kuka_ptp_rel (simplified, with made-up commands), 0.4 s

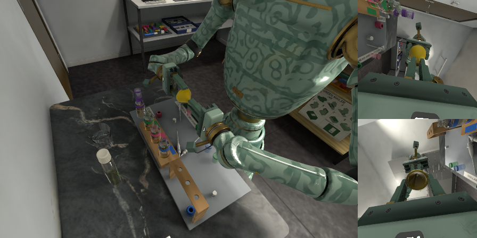R joints 16 28 -25 108 133 -72 33, 387 -37 211, -1 100 0, 1 0 -100, 53. L joints 33 45 -53 110 145 -45 14, 387 26 213, 1 -100 -4, 0 -4 100, 10. Torso joints 321. Base. Camera 645 370 607, -35 -57 -74, -88 47 6

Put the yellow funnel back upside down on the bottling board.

R: PTP_REL {A1 0.04, A2 -0.06, A3 -0.01, A4 -0.12, A5 0.03, A6 -0.07, A7 -0.08}
R: GRIP(78.2)
L: GRIP(8.3)
